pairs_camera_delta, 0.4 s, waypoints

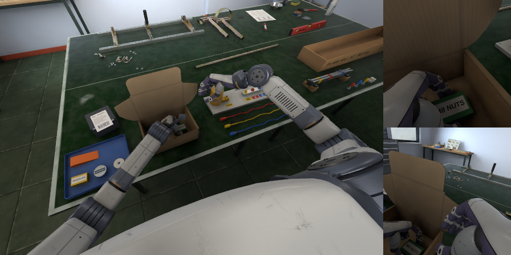R 55 -131 640, -53 62 58, -58 -77 29, 25, tips 15 26 124, 21 67 126, 4 67 125, -12 68 122, -27 70 109. L -66 4 779, 43 36 83, 41 75 -53, 49, tips 15 -15 124, 24 -79 126, 7 -79 125, -10 -42 57, -22 -42 52. Base. Camera 1425, 0 -57 -82

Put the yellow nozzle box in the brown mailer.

R: position x=+0 y=+0 z=+0 grip=+1 thumb thumb_x=+0 thumb_y=-1 thumb_z=+0 index index_x=+0 index_y=+0 index_z=+0 middle middle_x=+0 middle_y=+0 middle_z=+0 ring ring_x=+0 ring_y=-1 ring_z=+0 little little_x=+0 little_y=+0 little_z=+0 | L: position x=-9 y=-14 z=-32 rotation rx=+0.1 ry=+0.1 rz=-0.3 grip=+1 thumb thumb_x=+0 thumb_y=+1 thumb_z=+0 index index_x=+0 index_y=+0 index_z=+0 middle middle_x=+1 middle_y=+0 middle_z=+0 ring ring_x=+0 ring_y=+2 ring_z=+7 little little_x=+0 little_y=+2 little_z=+5 | base forward=+0 left=+1 turn_left=+0.0
